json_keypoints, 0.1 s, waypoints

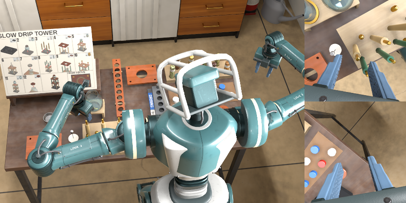R 438 -417 220, -1 0 -100, -58 -81 0, 44. L 290 399 211, 11 -10 -99, -66 -75 0, 46. Base. Camera -739 278 1708, 58 -9 -81, -12 -99 3
{"right": {"points": [438.5, -417.5, 339.7, 456.4, -391.4, 219.5, 419.3, -443.6, 219.8]}, "left": {"points": [276.7, 411.2, 329.4, 268.4, 373.9, 210.9, 312.0, 424.0, 210.7]}, "base": [0.0, 0.0, 0.000]}

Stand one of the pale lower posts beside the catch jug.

{"right": {"points": [438.6, -417.2, 339.8, 456.4, -391.4, 219.6, 419.6, -443.6, 220.0]}, "left": {"points": [276.0, 406.8, 313.1, 267.4, 370.4, 194.3, 311.6, 420.0, 194.5]}, "base": [0.4, 0.0, 0.000]}
